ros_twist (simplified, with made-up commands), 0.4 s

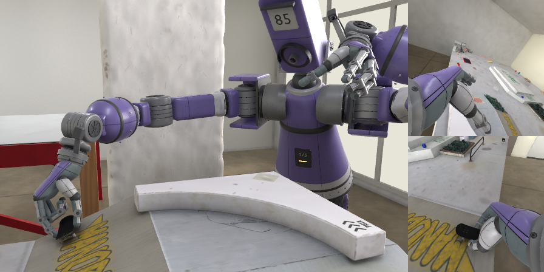R 702 -343 47, 9 52 -85, 67 -66 -34, 17, tips 15 24 124, 15 70 125, 6 43 68, -10 41 61. L 497 126 349, 66 -54 -53, -65 -76 -4, 96, tips 15 12 123, 21 -106 124, 4 -106 125, -13 -107 122. Camera 1152 231 366, -86 -47 -19, -48 88 0

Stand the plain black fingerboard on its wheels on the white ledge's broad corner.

right_twist: {linear: {x: 0.006, y: -0.005, z: 0.045}, angular: {x: 0.00, y: 0.00, z: 0.00}}
right_gripper: {position: 0.002}
right_thumb: {thumb_x: 0.000, thumb_y: 0.000, thumb_z: 0.000}
right_index: {index_x: 0.000, index_y: 0.000, index_z: 0.000}
right_middle: {middle_x: 0.000, middle_y: 0.000, middle_z: 0.000}
right_ring: {ring_x: 0.000, ring_y: 0.000, ring_z: 0.000}
left_twist: {linear: {x: 0.000, y: 0.000, z: 0.000}, angular: {x: 0.00, y: 0.00, z: 0.00}}
left_gripper: {position: 0.096}
left_thumb: {thumb_x: 0.000, thumb_y: 0.000, thumb_z: 0.000}
left_index: {index_x: 0.000, index_y: 0.000, index_z: 0.000}
left_middle: {middle_x: 0.000, middle_y: 0.000, middle_z: 0.000}
left_ring: {ring_x: 0.000, ring_y: 0.000, ring_z: 0.000}
